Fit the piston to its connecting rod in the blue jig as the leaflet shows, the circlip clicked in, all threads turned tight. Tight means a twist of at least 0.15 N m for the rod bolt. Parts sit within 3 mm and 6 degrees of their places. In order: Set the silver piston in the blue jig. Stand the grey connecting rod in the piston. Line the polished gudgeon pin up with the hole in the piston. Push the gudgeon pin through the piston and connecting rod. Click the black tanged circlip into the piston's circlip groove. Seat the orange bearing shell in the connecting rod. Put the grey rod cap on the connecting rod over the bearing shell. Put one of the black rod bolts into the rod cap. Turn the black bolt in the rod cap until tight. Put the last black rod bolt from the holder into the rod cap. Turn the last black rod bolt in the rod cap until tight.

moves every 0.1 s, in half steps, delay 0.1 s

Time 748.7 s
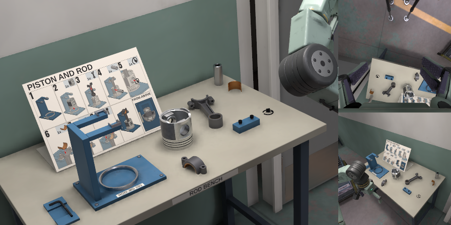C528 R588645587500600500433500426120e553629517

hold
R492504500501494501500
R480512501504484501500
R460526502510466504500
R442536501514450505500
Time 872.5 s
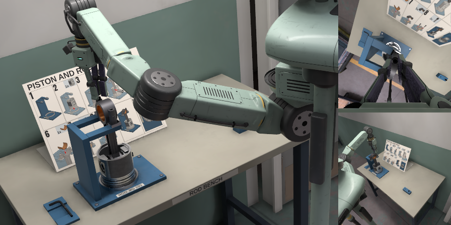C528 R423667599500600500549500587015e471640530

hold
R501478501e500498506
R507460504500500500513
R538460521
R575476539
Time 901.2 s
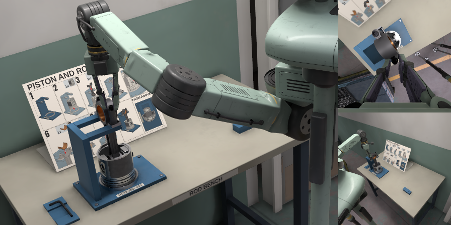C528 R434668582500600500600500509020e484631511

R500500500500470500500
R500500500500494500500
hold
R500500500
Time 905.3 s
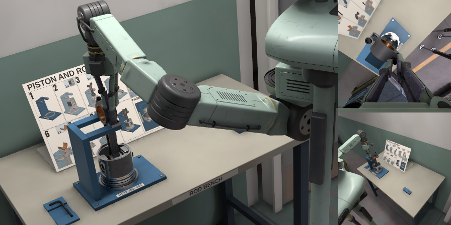C528 R434668582499600500592501460010e480637511

R503500500499622499500e496506502
R501500499499622499500e503494500
R501500499500626500500e500502500
R501500499500624500500e503494500
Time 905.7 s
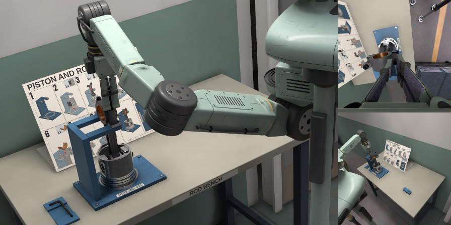C528 R434668583499600500536500407009e479640512

R501500499499624499500e499502501
R501500499499616499511
R501500499500578500500
R501500499500528500500
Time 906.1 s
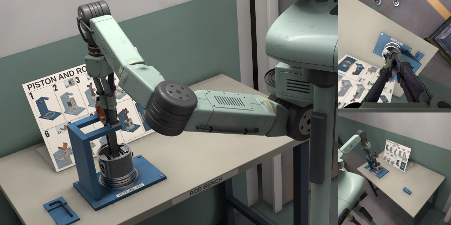C528 R434668583500600500450500413009e478641512

R500498500500462500500
R499496501500408500500
R499498501500382500500
R500498500500376500500e523458499
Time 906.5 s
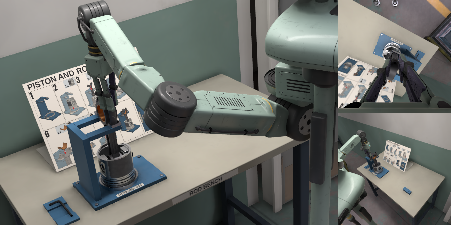C528 R434668583500600500456500410020e479640512

R500500500500376500500
R499498499500374500500
R499500499500378500500e510484498
R499500499500376500500e504494498
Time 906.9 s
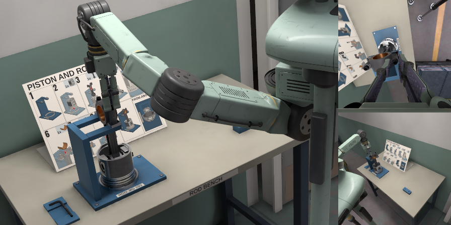C528 R434668583500600500543500410020e483632512

R500502500500376500500e500502497
R501500499500376500500e504496498
R501500499501374501500e503498497
R501502499501384501500e503500497
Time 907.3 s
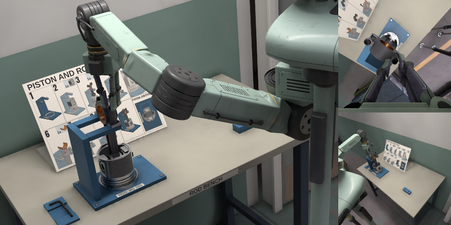C528 R434668582500600500597500477020e484631512

R500502500500426500500
R500502500500472500500
hold
R500500500500500500500
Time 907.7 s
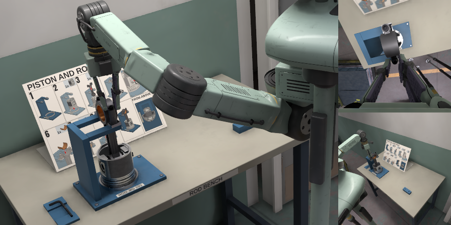C528 R434668582500600500595500531020e485631511

R500498500500500500480
R499498501500496500500
R499500501500500500500
R500500500500542500500
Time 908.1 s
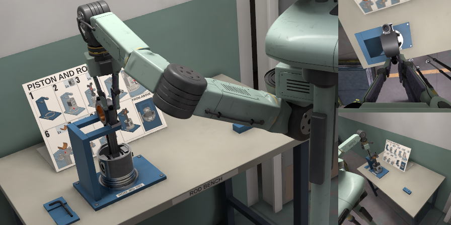C528 R434668582500600500595500533015e485630511

R500500500500592500500
R500500500500618500500
R501500501500626500500
R501500501500624500500
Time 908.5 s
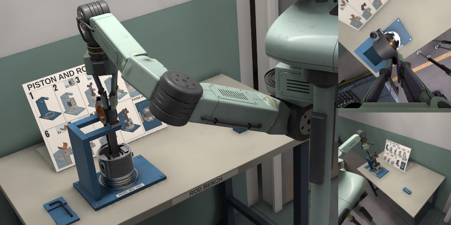C528 R434668582500600500598500481010e482636511

R501500501499624499500e492512503
R503500500499626499500
R501500499500624500500e501496499
R501500499500624500500e500500500
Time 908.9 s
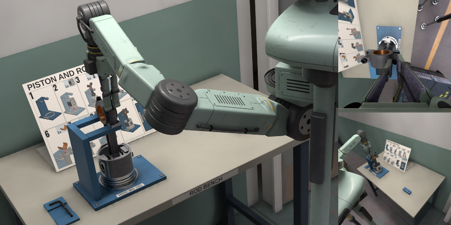C528 R434668583500600500546500411010e479640512

R501500499500624500500e504492498
R501500499499624499500e499502501
R501500499499618499510
R501500499500580500500
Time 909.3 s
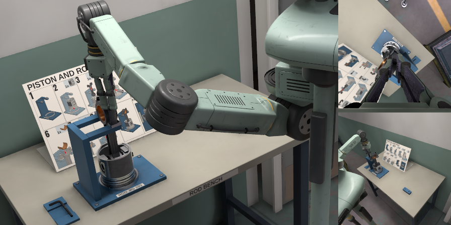C528 R434668583500600500460500408010e479640511

R501500499500532500500
R500498500500462500500
R499496501500408500500
R500498500500380500500e521460498
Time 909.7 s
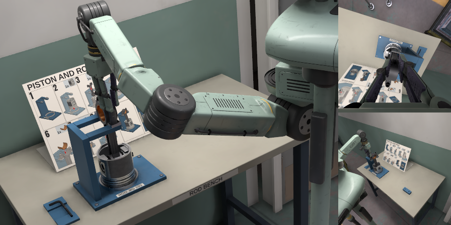C528 R434668582500600500439500421020e478642512

R500498500500374500500
R500500500500378500500
R499500499500376500500
R499500499500378500500e511482500
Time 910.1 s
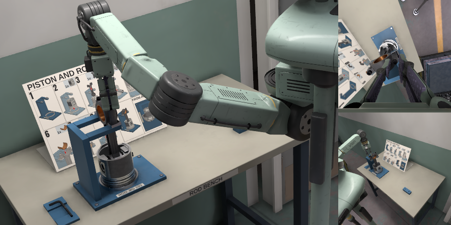C528 R434667583500600500511500401020e482634511

R499498499500376500500e506492500
R500500500500374500500e499502499
R500500500500376500500e499504499
R500502500501378501500e503500497
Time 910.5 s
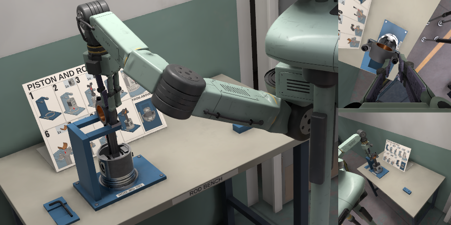C528 R434668582500600500585500447020e484631512

R501504499500384500480e506496497
R501502499500422500500
R500500500500470500500
R500500500500538500500
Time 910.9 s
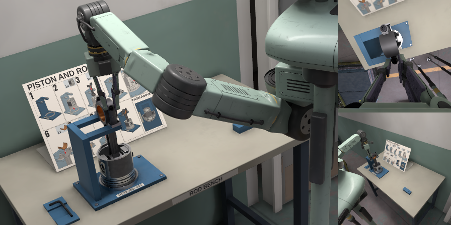C528 R434668582500600500596500527018e485630511

R500500500500594500500
R500500500500618500500
R501500501500622500500
R501500501500626500500
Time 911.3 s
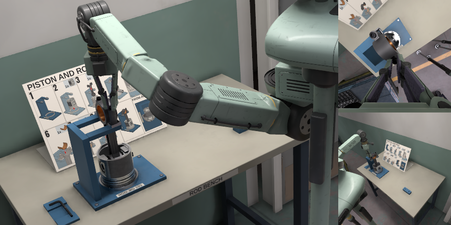C528 R434668582500600500600500492010e482635511

R501500501500626500500e490516502
R501500501501624499500e496508502
R501500501499624499500e503496500
R503500500499624499500e499502501
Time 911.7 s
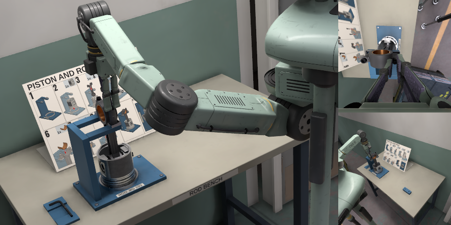C528 R434668582499600500556500417010e479640511

R503500500500624500500e503494500
R503500500500626500500e499502499
R504500498499616499510
R504500498499578499509
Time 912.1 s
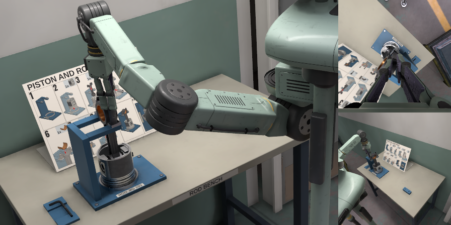C528 R434668583500600500470500405010e479640511

R501500499499530499500
R500498500500466500500
R499496501500416500500
R500496500500390500500
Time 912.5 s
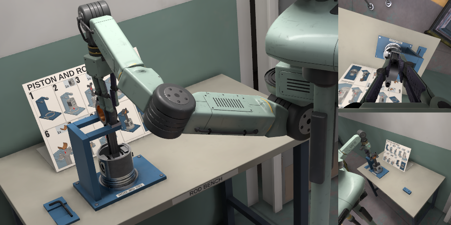C528 R434668583500600500438500421019e478642512

R499498499500386500500e521462498
R499500499500386500500
R500500500500386500500
R500500500501388501500e514480499
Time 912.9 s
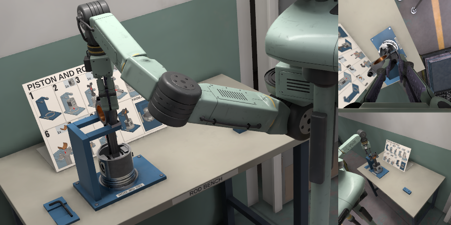C528 R434668582500600499514499401019e482634511

R500500500501384501500e510488498
R499500499500384500500e501500499
R499500499500386500500e500498500
R500504500500386500500e500502497
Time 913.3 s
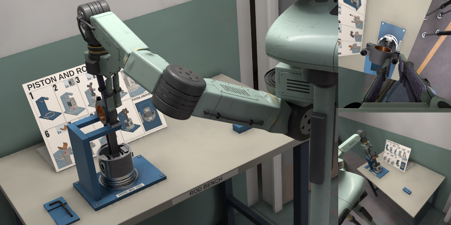C528 R434668582500600500582500443019e484631512

R501508499500394500497e501502496
R500506500500426500500e503502497
R500502500500464500500
hold
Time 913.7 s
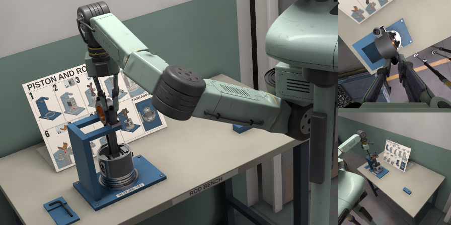C528 R434669582500600500599500510016e484631511

hold
hold
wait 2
R500500500500496500484
R500500500500500500500
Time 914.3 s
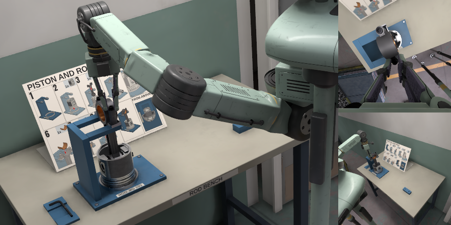C528 R434669582500600500599500515016e484631511

R500500500500536500500
R500500500500580500500
R500500500500602500500
R500500500500608500500
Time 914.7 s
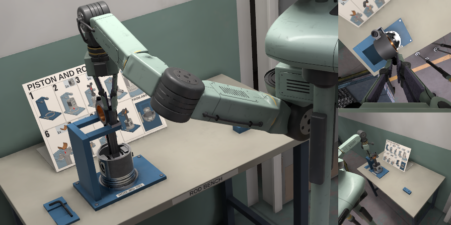C528 R434669582500600500599500489010e483634511

R500500500500608500500
R501500499500610500500
R501500499500608500500e497504500
R501500499500608500500e501498499
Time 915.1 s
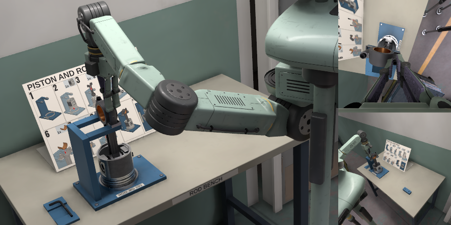C528 R434669583500600500571500429009e479641512

R501502499500606500500e503492500
R501502499499608499500e500498500
R501502499499608499500
R501502499500602500510
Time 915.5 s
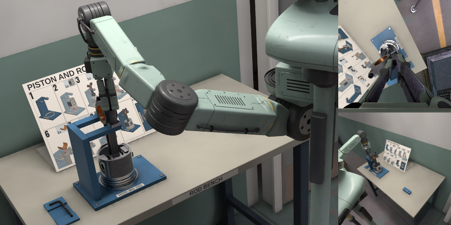C528 R434669583500600500491500400009e479640511

R501502499500570500506
R500500500500528500509
R499494501499470499500
R499492501500422500500
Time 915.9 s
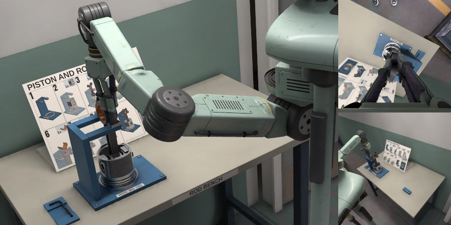C528 R434669582500600500445500417015e477644511

R500494500500396500500e518464498
R500496500500394500500
R500498500500394500500
R500500500500394500500
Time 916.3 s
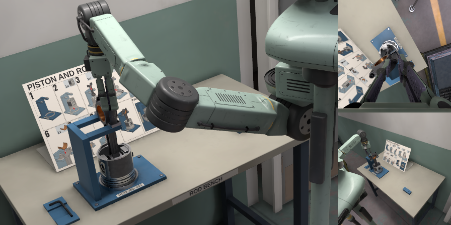C528 R434668583500600500506500400019e480637512

R500500500500394500500
R499500499500394500500e514478499
R499500499501392501500e508488497
R500502497501392501500e507492495
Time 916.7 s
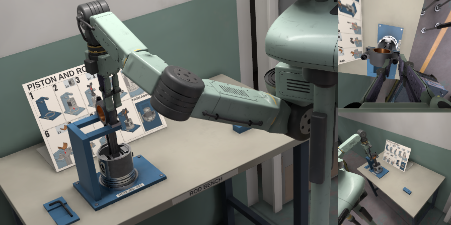C528 R434667583500600499573500432019e483631512

R501504499500394500500e503500497
R500506500500400500497
R499506501500434500500e501500499
R500502500500466500481e497508497
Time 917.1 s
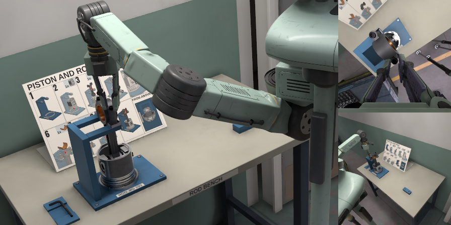C528 R434668582500600500600500500019e485630511

R500500500500486500500
R500500500500498500500
R501500499500538500500
R501500499500580500500
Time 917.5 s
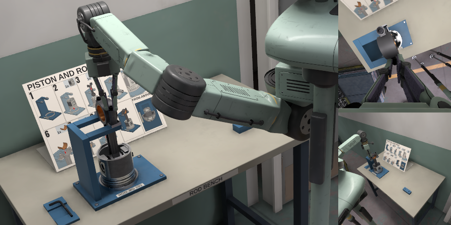C528 R434669582500600500599500516010e484631511

R500500500500602500500
R500500500500608500500
R501500499500608500500
R501500499500608500500e487522502
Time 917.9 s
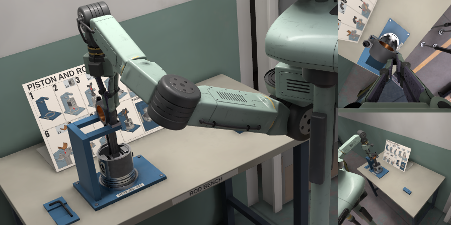C528 R434669583500600500588500452009e480638511

R501500499500608500500e497504500
R501500499500608500500
R501500499500610500500e503494500
R501500499499608499500
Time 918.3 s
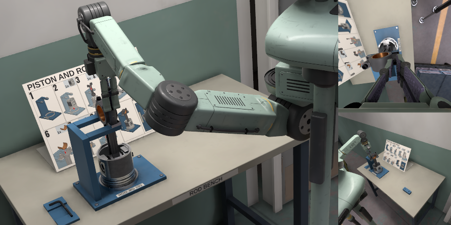C528 R434669583500600500539501408009e479641511

R501500499500606500500e494508503
R501500499500604500510e500498500
R501500499500570500506
R500500500500528500510e506490500
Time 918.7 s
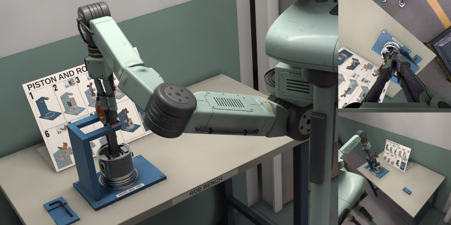C528 R434669583500600500456500410010e479641511

R499498501500462500500
R500492500500408500500
R500492500500382500500
R500496500500380500500
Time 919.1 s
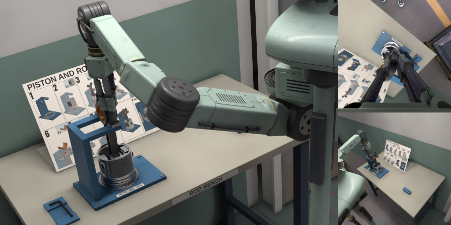C528 R434668583500600500472500404020e481637511

R499500501500380500500
R500500500500376500500e510482501
R499500499500378500500e499502499
R499500499500380500500e500500497
